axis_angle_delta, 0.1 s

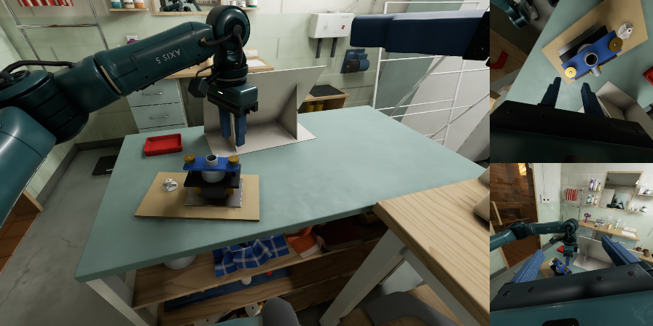R 361 -93 438, 63 78 -7, 75 -58 32, 110. L 513 94 193, 0 -1 -100, 65 76 -1, 40. Base. Camera 114 11 437, 77 11 -62, 14 -99 0

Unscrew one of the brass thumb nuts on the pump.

right position: 0.0 0.1 0.0
left position: 0.1 0.0 -0.7; rotation: -0.77 -0.59 0.22 0.4
base: 0.0 0.0 0.0
